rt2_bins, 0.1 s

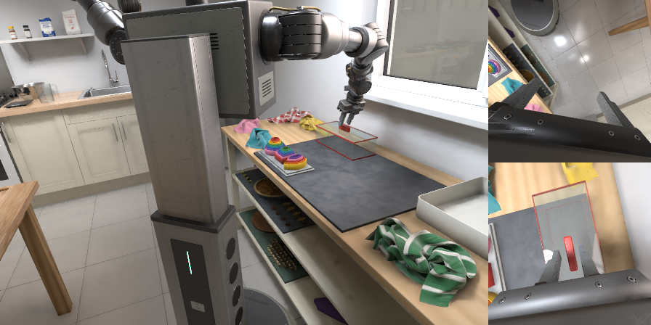R 726 -315 138, 30 28 -91, 68 -73 0, 34. L 380 507 499, 0 0 -100, 0 100 0, 110. Base. Camera -730 -452 589, 83 38 -40, 39 -92 -8

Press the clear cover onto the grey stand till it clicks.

0 128 128 124 128 128 128 176 128 128 128 128 128 128 0 128 128 128
